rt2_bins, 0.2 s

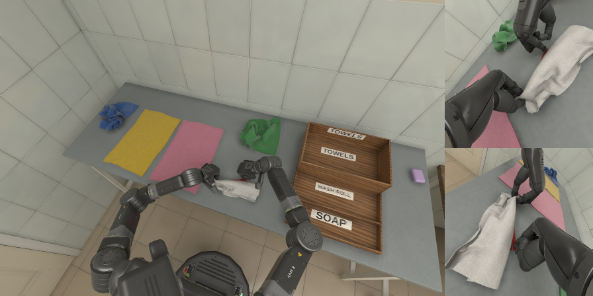R 571 -52 17, 0 1 -100, 4 100 1, 0, tips 21 44 80, 17 47 124, 6 43 75, -10 40 66, -22 39 60. L 515 90 21, 0 0 -100, -96 27 0, 0, tips 15 -37 125, 22 -52 126, 4 -52 126, -13 -48 122, -28 -54 110. Base. Camera 140 -170 1010, 48 24 -84, 35 -94 -7

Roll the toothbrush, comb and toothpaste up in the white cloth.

0 128 128 128 128 128 128 255 128 128 128 128 129 128 128 128 128 128 128 128 128 128 128 128 128 128 128 128 128 255 128 127 129 128 129 128 128 129 129 128 128 128 128 129 128 128 128 128
